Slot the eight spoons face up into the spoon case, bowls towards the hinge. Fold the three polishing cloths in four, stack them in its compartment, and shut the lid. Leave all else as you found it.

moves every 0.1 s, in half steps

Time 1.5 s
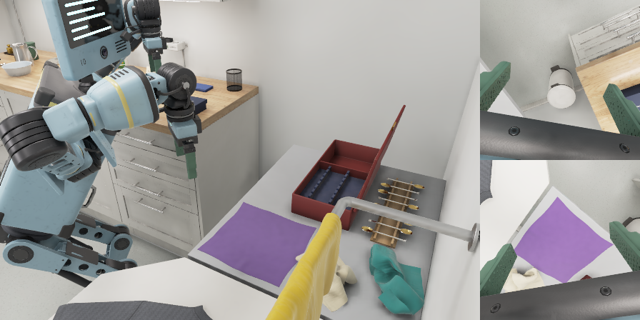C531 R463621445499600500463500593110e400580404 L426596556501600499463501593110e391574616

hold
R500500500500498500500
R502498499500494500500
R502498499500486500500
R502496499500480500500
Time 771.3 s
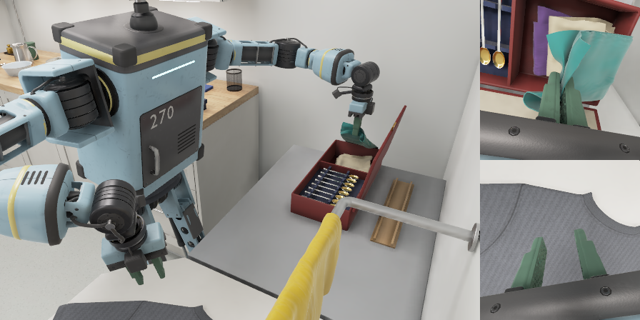C531 R451650382511598518596485523035e370579366 L600649541500600500551500586003e540589589

L486516480
L487516482
L488516481
L488516481
L487516482
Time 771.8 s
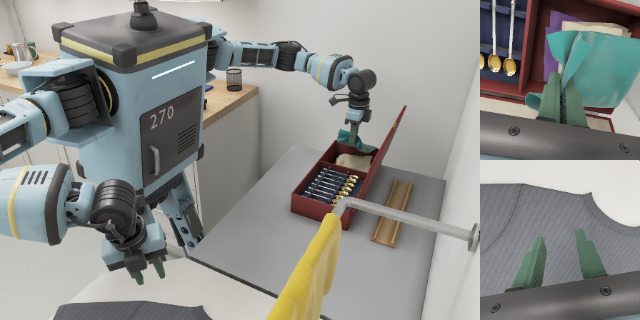C531 R451650382511598518596485523035e370579366 L597653536500600500551500586003e541591588

L487516484
L489516483
L488514481
L487514482
L487516484
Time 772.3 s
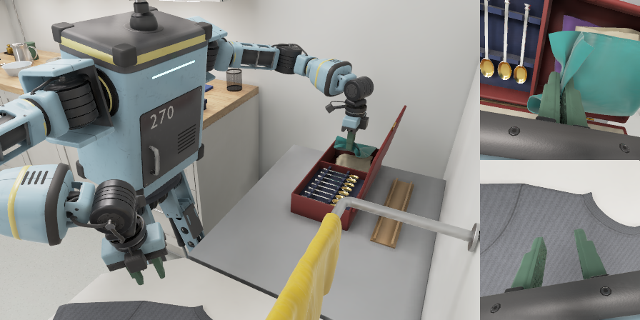C531 R451650382511598518596485523035e370579366 L593658531500600500551500586003e541593587

L490514485
L491512487
L493508490
L495506494
L498502496
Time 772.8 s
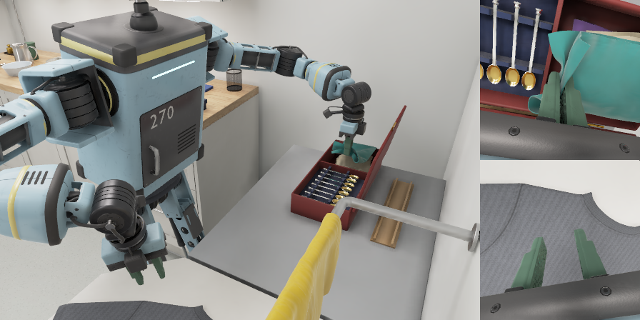C531 R451650382511598518596485523035e370579366 L591661527500600500551500586003e541595585

hold
hold
hold
hold
hold
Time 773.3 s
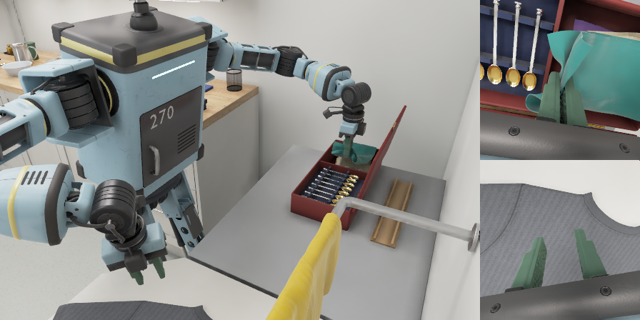C531 R451650382511598518596485523035e370579366 L591661527500600500551500586003e541595585

hold
hold
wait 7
L499502498
L497504495
L494506492
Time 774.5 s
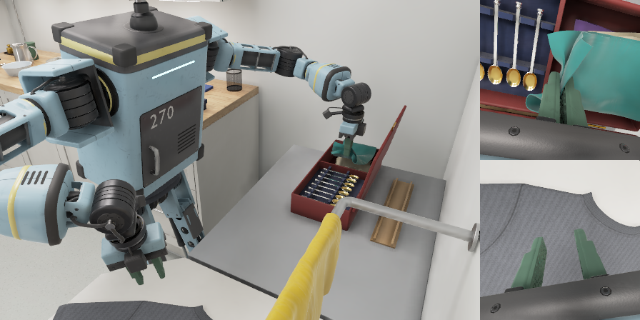C531 R451650382511598518596485523035e370579366 L591661527500600500551500586003e541595585

L494506492
L496506491
L496506491
L494508492
L494508492e502496495
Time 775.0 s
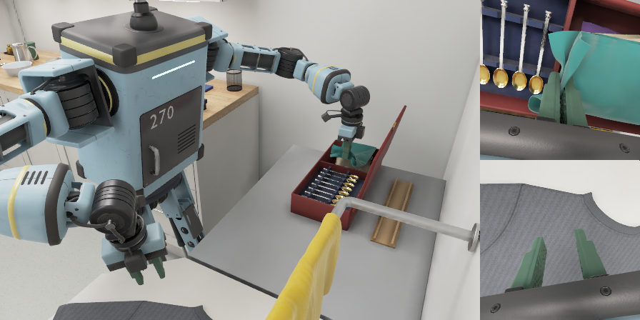C531 R451650382511598518596485523035e370579366 L589663525500600500551500586003e542596584

L496506491
L496504491500500500500
L495508494
L496506493
L496504493
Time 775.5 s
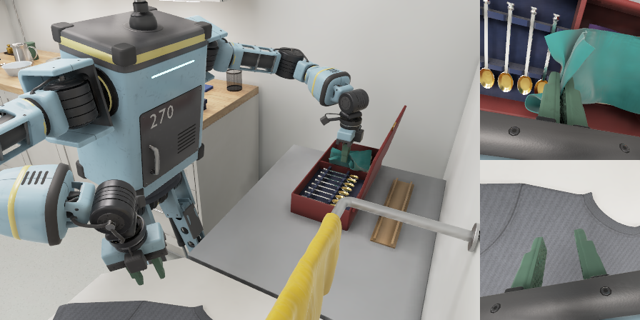C531 R451650382511598518596485523035e370578366 L588665522500600500551500586003e542596582

L497504495
L498502496
hold
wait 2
L499500498
L498500496
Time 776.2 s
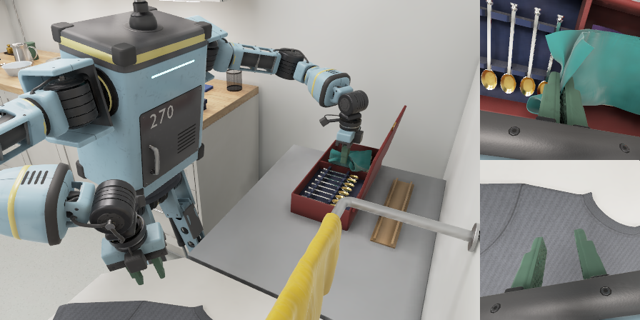C531 R451650382511598518596485523035e370578366 L587665521500600500551500586003e542596582

L497500495
L496500493
L496498491
L495498489
L495498489
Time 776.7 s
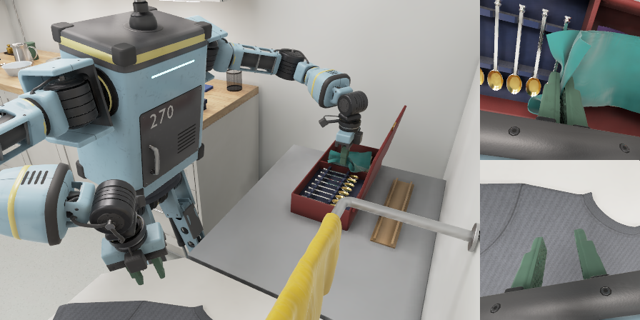C531 R451650382511598518596485523035e370578366 L586665519500600500551500586003e543596581

L495498489
L496498491
L496498493
L496498493
hold
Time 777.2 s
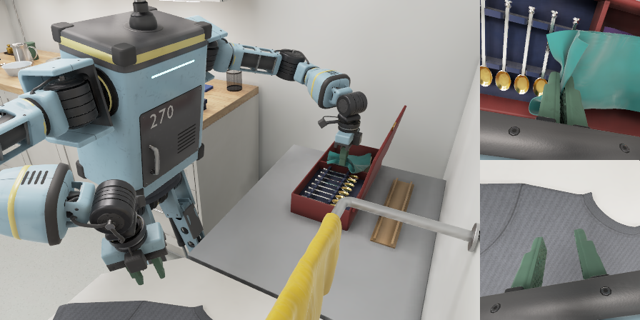C531 R451650382511598518596485523035e370578366 L585665517500600500551500586003e543597580

L499500498
hold
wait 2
L501500502
L503500505
L508500512
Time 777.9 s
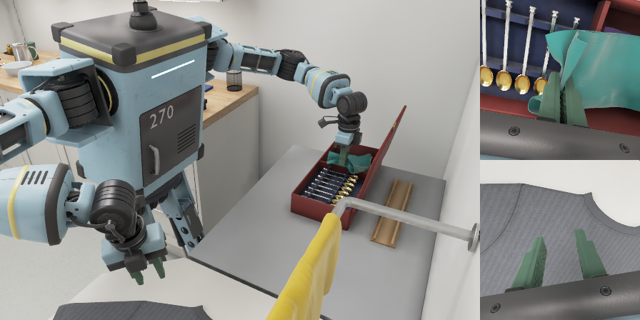C531 R451650382511598518596485523035e370578366 L585665517500600500551500586003e543597580

L510498515
L512498519
L513498522
L514498524
L513498522
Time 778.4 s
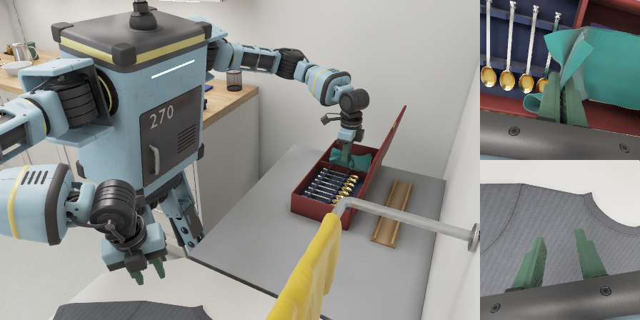C531 R451650382511598518596485523035e370578366 L588664522500600500551500586003e542596582

L513498522
L513498522
L513498522
L513500522
L513500521498500501500
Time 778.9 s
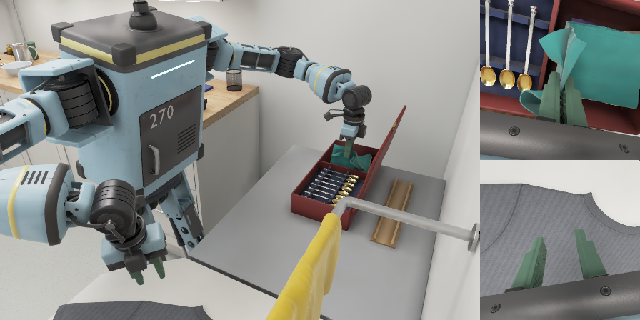C531 R451650382511598518596485523035e370578366 L592664529500600500551500586003e541595585

L513502521496500502500
L513504522496500502500
L513504522496500502500
L513504521495500503500
L513504521495500503500
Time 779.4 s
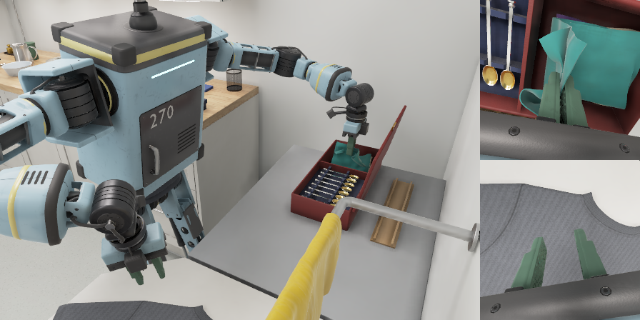C531 R451650382511598518596485523035e370578366 L596665535498600496551505586003e540595587

L514506520495500503500
L514506520
L513506521496500502500
L511506521495500503500
L512506519496500504500
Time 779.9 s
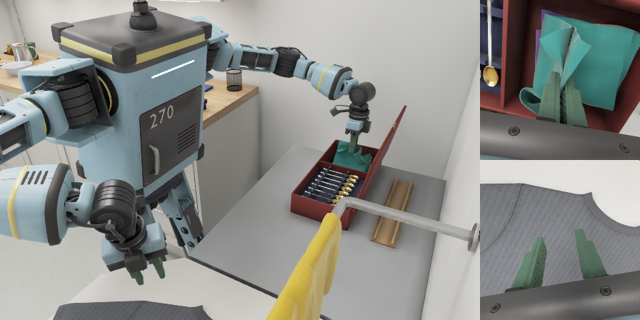C531 R451650382511598518596485523035e370578366 L599666540495600491551510585003e540596588

L511508517496500504500
L509510513495500503500
L509510513493500504500e502498499
L510510515493500504500
L510510515495500503500
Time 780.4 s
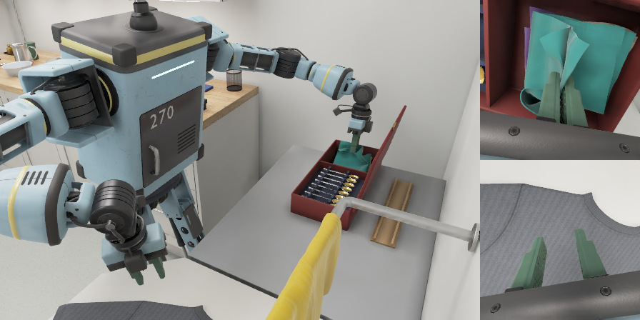C531 R451650382511598518596485523035e370579366 L602669545492599486551517585003e540597587

L509510513495500503500
L507512514493500504500
L507512514493500504500
L507512514495500503500
L507512510496500504500
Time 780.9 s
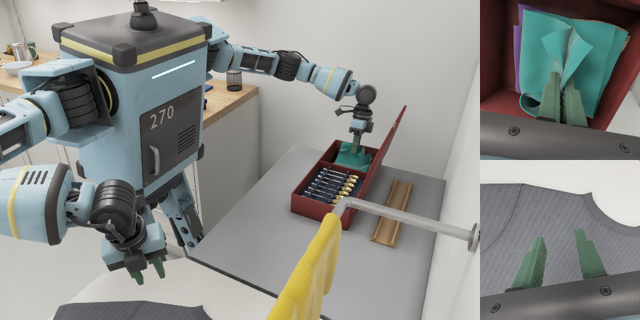C531 R451650382511598518596485523035e370579366 L604672549488597480550523583003e540599585

L506512508496500504500
L505512506495500503500
L504512507495500503500
L504512507496500502500
L504514507496500502500
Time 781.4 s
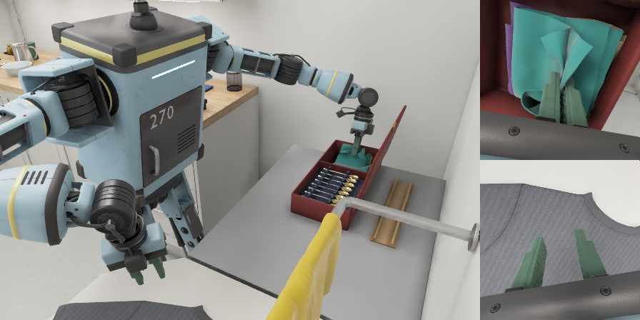C531 R451650382511598518596485523035e370579366 L605675551485596475549529582003e541601581

L504514504495500503500
L504512504495500503500
L503510505496500502500
L502508504496500502500
L502506504
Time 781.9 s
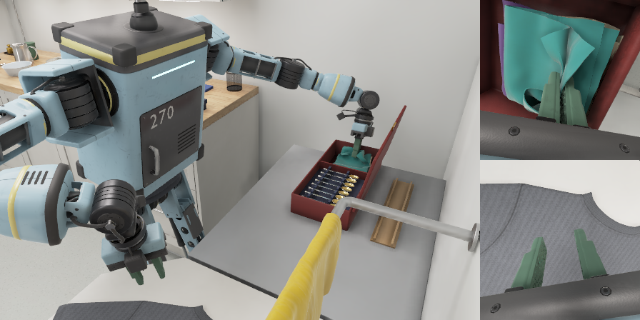C531 R451650382511598518596485523035e370579366 L606679552483594471549533581003e542604576

L503504501498500501500
hold
L500500500
hold
hold
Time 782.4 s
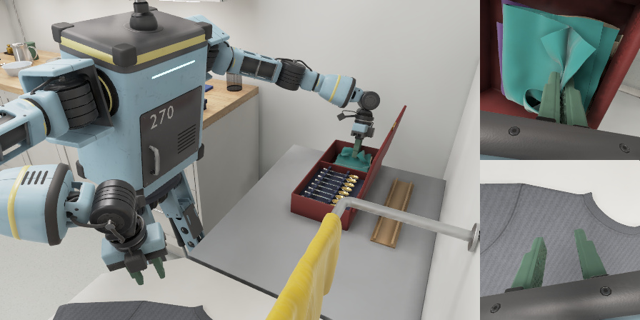C531 R451650382511598518596485523035e370579366 L606679552483594470548534581003e543604574

L499500498500500500504
L498498496500500500510
L497498495
L495498494501500502506
L495498494
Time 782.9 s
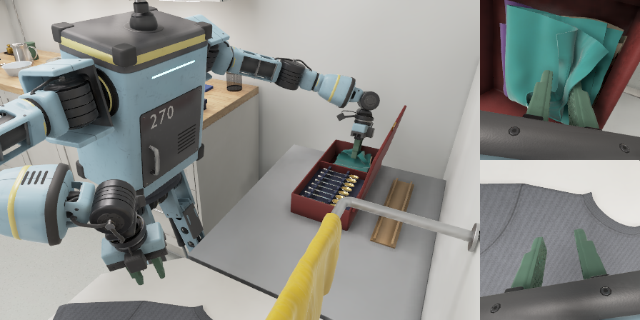C531 R451650382511598518596485523035e370579366 L606679551482594471548534581019e542604575

L497496495500500500507
L497496495
L496498493500500500506
L495498494
L496498496500500500504
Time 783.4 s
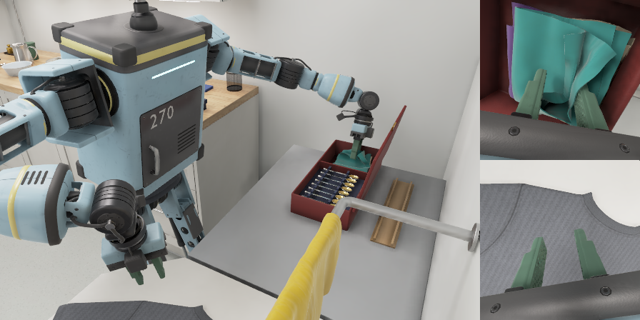C531 R451650382511598518596485523035e370579366 L605678549482594471548534581032e542603577

L498498496
L498498496
L499498498
L501496502
L501492502502500499500
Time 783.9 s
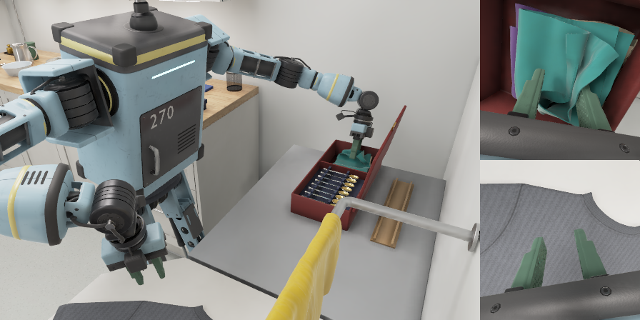C531 R451650382511598518596485523035e370579366 L604677549482594471548534581036e542603578

L502488504504500498500
L502486504504500496500
L504484504506500495500
L502482504507500496500
L500480500507500496500
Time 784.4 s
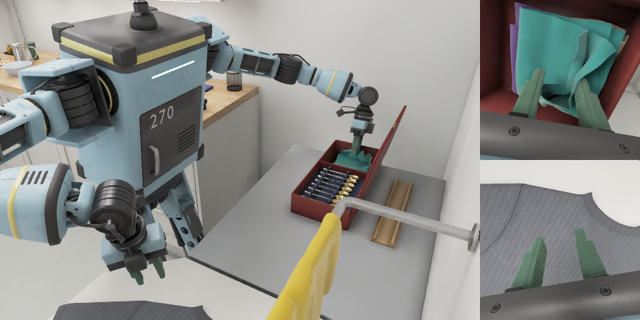C531 R451650382511598518596485523035e370579366 L605673550486596476549528582036e541600582

L499482498511500495500
L496482496513500494500
L494482492512500492500
L493480490512500492500
L490482489513500494500
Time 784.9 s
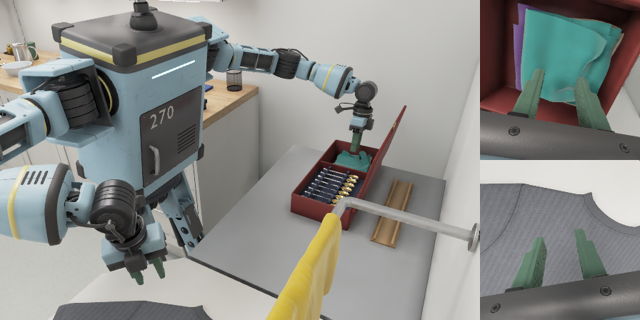C531 R451650382511598518596485523035e370579366 L604668548492599486551516585036e540597587

L488484490511500495500
L488484490508500494500e499482512
L488482490508500494500
L486484489507500496500
L486486489507500496500
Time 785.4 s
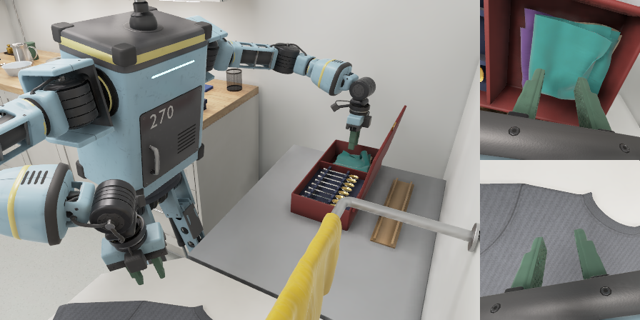C531 R451650382511598518596485523035e370578366 L600663545497600495551506586036e539593590

L488486490507500496500
L491488491505500497500
L495492494504502498500
L496496496
hold
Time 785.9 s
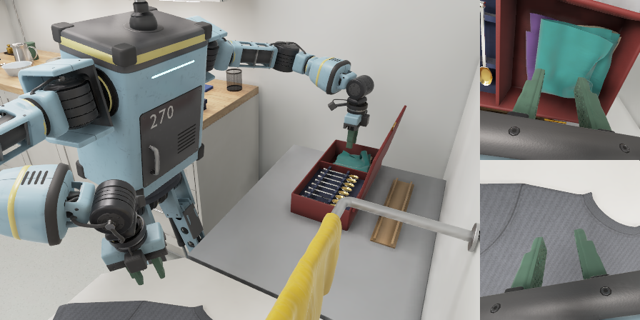C531 R451650382511598518596485523035e370578366 L598660543500600500552500586036e539592591

hold
hold
L502502499
L505504497500500500510
L512510496
L517512494500500500512
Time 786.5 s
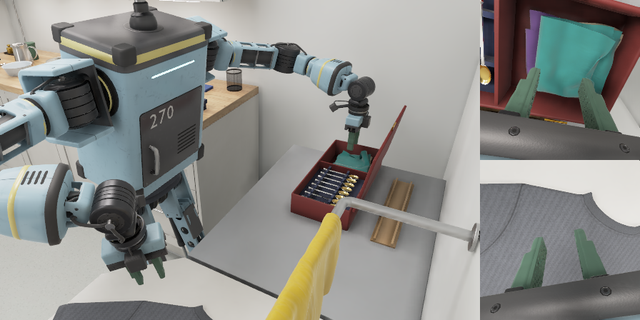C531 R451650382511598518596485523035e370578366 L599662543500600500552501586046e540593589

L519514493
L518516491502500499508
L519516493
L519516493500500500508
L521514492
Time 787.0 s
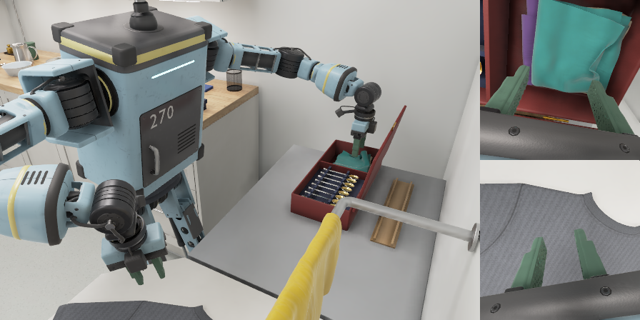C531 R451650382511598518596485523035e370578366 L605666541499600500552500586069e542595583

L519514493499500498506
L517516494
L514518497
L510518497
L507518501
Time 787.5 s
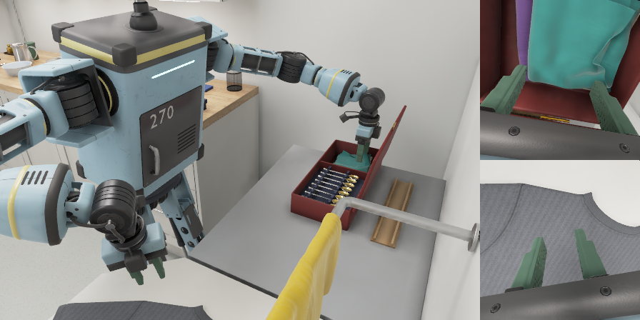C531 R451650382511598518596485523035e370578366 L609671540500600500552500586075e544598577

L505520502
L504520503
L502520504
L502518504
L503518501
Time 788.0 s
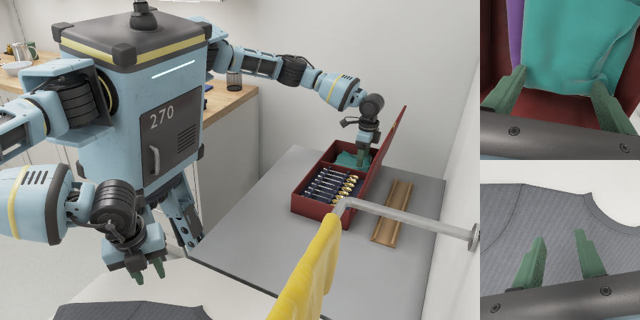C531 R451650382511598518596485523035e370578366 L610676540500600500552500586075e544600574

L503516501
L502514504
L502512504
L501512502
L500512500
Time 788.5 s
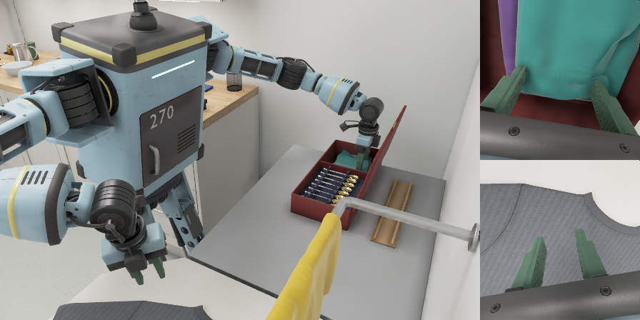C531 R451650382511598518596485523035e370578366 L610680541500600500552500586075e544602572

L501512502
L501512502
L501510502
L501510502
L501508502
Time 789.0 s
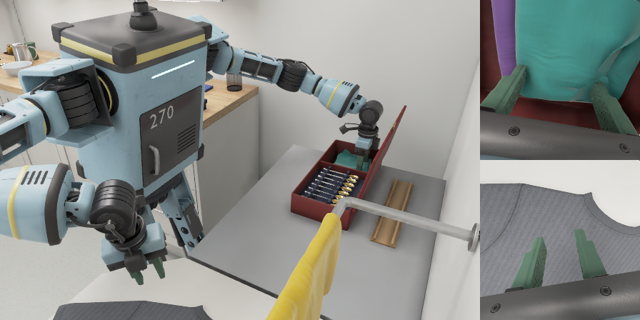C531 R451650382511598518596485523035e370578366 L610683541500600500552500586075e544604571

L500506500
hold
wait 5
L500500500
L500496500
L502492499
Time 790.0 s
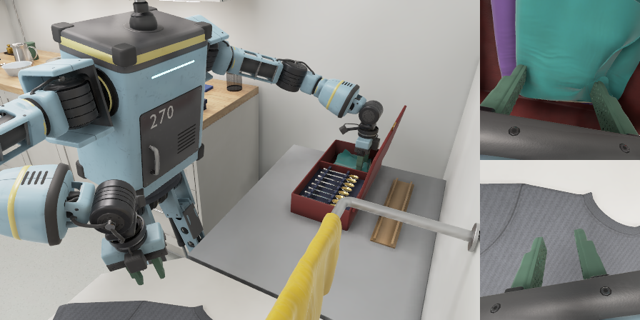C531 R451650382511598518596485523035e370578366 L610683541500600500552500586075e544604571

L502486499
L500482500
L499480503
L498478501
L500476500
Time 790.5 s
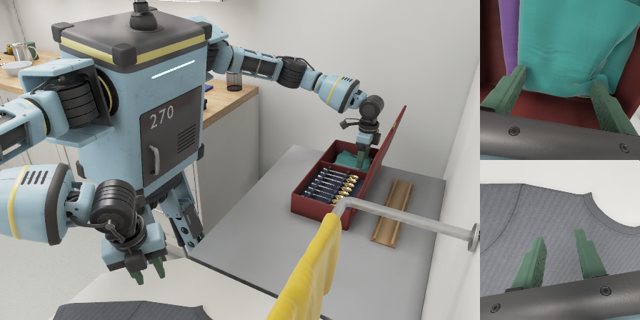C531 R451650382511598518596485523035e370578366 L610677541500600500552500586075e544602574

L497472499
L494468501e502478517
L491462500
L488458499
L487458500
